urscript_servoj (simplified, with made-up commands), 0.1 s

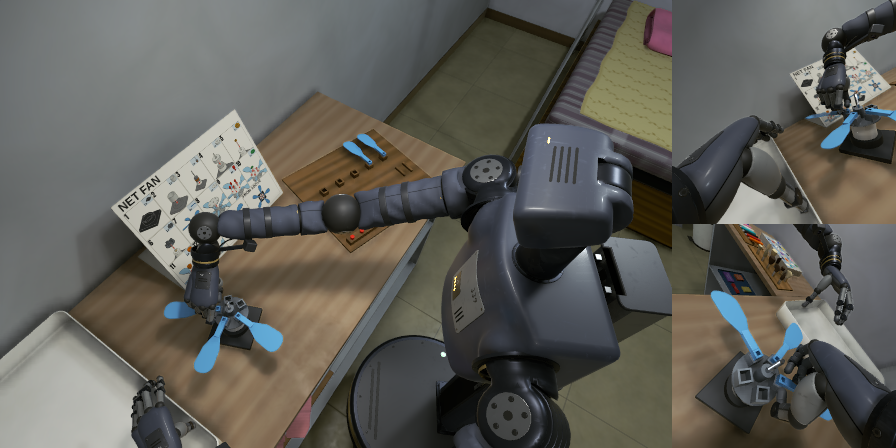R joints 62 0 -30 35 63 -83 -76, 651 -20 112, 1 3 -100, -4 100 3, 12, tips 17 28 107, 17 66 108, 7 44 74, -10 40 66, -21 39 60. L joints 48 41 -46 64 120 -46 -56, 668 213 151, 16 -54 -82, -67 55 -50, 96, tips 15 12 123, 21 -106 124, 4 -106 125, -13 -107 122, -28 -104 102. Torso joints 722. Base. Camera 358 361 1088, 2 -57 -82, -99 -11 5
right: servoj([1.0833, -0.0076, -0.5228, 0.6168, 1.1049, -1.4541, -1.3324])
right: rq_move(222)
right: set_thumb([0.017, 0.028, 0.107])
right: set_index([0.017, 0.066, 0.108])
right: set_middle([0.007, 0.044, 0.074])
right: set_ring([-0.010, 0.040, 0.066])
right: set_little([-0.021, 0.039, 0.060])
left: servoj([0.8357, 0.7156, -0.8013, 1.1152, 2.0994, -0.8112, -0.9734])
left: rq_move(0)
left: set_thumb([0.015, 0.012, 0.123])
left: set_index([0.021, -0.106, 0.124])
left: set_middle([0.004, -0.106, 0.125])
left: set_ring([-0.013, -0.107, 0.122])
left: set_little([-0.028, -0.104, 0.102])
set_torso([0.722])
set_base([0.000, 0.000, 0.0000])

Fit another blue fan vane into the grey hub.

right: servoj([1.0799, 0.0192, -0.5154, 0.7112, 1.1057, -1.5031, -1.2645])
right: rq_move(221)
right: set_thumb([0.017, 0.027, 0.107])
right: set_index([0.017, 0.067, 0.108])
right: set_little([-0.022, 0.039, 0.059])
